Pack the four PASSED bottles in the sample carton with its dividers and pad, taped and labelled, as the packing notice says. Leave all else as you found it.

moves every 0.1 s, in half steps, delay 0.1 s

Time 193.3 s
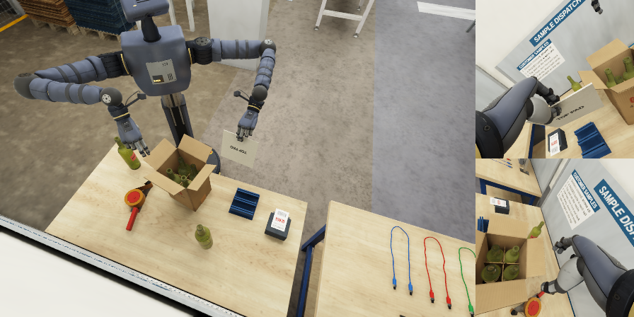C557 R401693396502600501550499413076t515501624i524592625m507592625r490540566l479540559e307642426 L505706421483592464537540584000t515461624i523449626m506448624r490458556l478458551e540666535

L416450510479504512500
L407472502480504510500
L418494496483504508500
L433506492487504506500
L440510491489504506500
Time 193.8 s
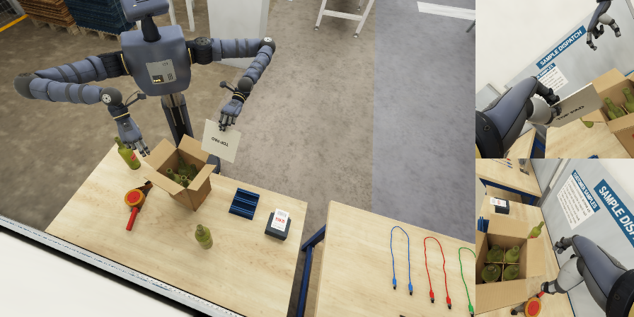C557 R401693396502600501550499413076t515501624i524592625m507592625r490540566l479540559e307642426 L484694422474582449535557574000t515461624i523449626m506448624r490458556l478458551e540666536

L437514491491504505500
L434518491491502505500
L433520489489502506500
L423522487487502506500
L412526482485502507500
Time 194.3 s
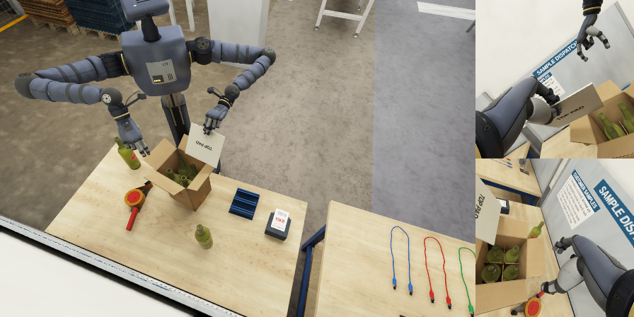C557 R401693396502600501550499413076t515501624i524592625m507592625r490540566l479540559e307642426 L466698420468576443535565567000t515461624i523449626m506448624r490458556l478458551e540674526

L405528483485502507500
L404530481485502507500
L418540486485502507500
L439556490487502506500
L465558494490500503500
